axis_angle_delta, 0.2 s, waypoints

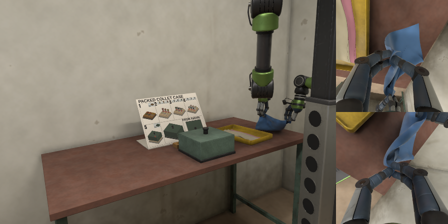R 367 -127 106, 55 5 -83, 81 -29 52, 0, tips 0 -6 142, 12 6 144, -12 6 144. L 504 -45 110, 2 2 -100, 47 -88 -1, 0, tips 0 7 142, 12 -9 145, -12 -8 145. Base. Camera -914 836 474, 96 -18 -20, -19 -98 -4

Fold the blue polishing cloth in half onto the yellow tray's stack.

right position: 0.1 -0.3 2.7; rotation: 0.37 0.14 -0.92 15.6; gripper: 0.1; thumb: 0.0 1.1 -0.6; index: 0.0 -0.8 -0.4; middle: 0.0 -0.9 -0.4
left position: 1.8 -1.3 2.7; rotation: -0.15 0.10 -0.98 2.8; gripper: 0.0; thumb: 0.0 -0.9 -0.4; index: 0.0 1.0 -0.4; middle: 0.0 0.9 -0.4
base: 0.0 0.0 0.0
